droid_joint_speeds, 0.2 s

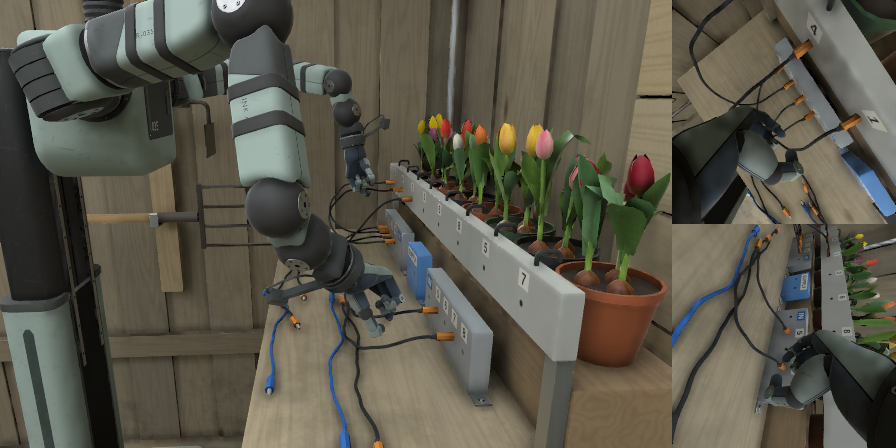R joints 109 19 -25 101 -60 21 -98, 512 -296 885, 46 -15 -87, 47 88 10, 13, tips 14 21 90, 14 57 92, 6 37 62, -8 34 56. L joints 106 45 67 90 64 -10 63, 554 220 983, 30 -70 -65, 9 -66 75, 12, tips 14 -22 90, 14 -57 91, 6 -37 63, -8 -34 55. Torso joints 797. Base. Camera 405 -891 1198, 5 96 -26, 100 -6 -1

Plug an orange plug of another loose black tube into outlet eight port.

[0.13, 0.02, 0.02, 0.32, 0.31, 0.54, 0.27, 0.84, 0.000, 0.000, 0.000, 0.000, 0.000, 0.000, 0.000, 0.000, 0.000, 0.000, 0.000, 0.000, 0.00, 0.00, 0.00, 0.00, 0.00, 0.00, 0.00, 0.85, 0.000, 0.000, 0.000, 0.000, 0.000, 0.000, 0.000, 0.000, 0.000, 0.000, 0.000, 0.000, 0.000, 0.000, 0.000, 0.00]
